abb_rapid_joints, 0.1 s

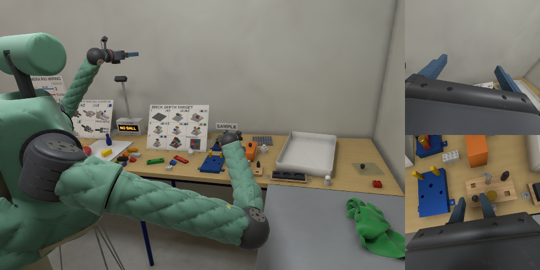R joints 59 28 -71 99 -133 59 25, 849 66 96, 48 45 -76, 69 -73 0, 34. L joints -6 68 51 136 -140 76 39, 547 633 628, 93 37 -7, 37 -93 -2, 110. Torso joints 704. Base. Camera 133 -950 767, 43 82 -39, 87 -49 -9
T_ROB_R: MoveAbsJ [59.3,28.1,-70.9,99.0,-132.5,59.0,24.9], vmax, fine, tool0;
T_ROB_R: g_MoveTo 33.7;
T_ROB_L: MoveAbsJ [-5.6,68.1,51.3,136.4,-140.1,75.9,39.0], vmax, fine, tool0;
T_ROB_L: g_MoveTo 110.0;
Set_torso [704.4];
Set_base [0.0,0.0,0.0];

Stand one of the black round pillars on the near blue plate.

T_ROB_R: MoveAbsJ [58.7,27.9,-71.1,98.1,-132.9,58.2,24.5], vmax, fine, tool0;
Set_base [0.0,-0.1,0.0];
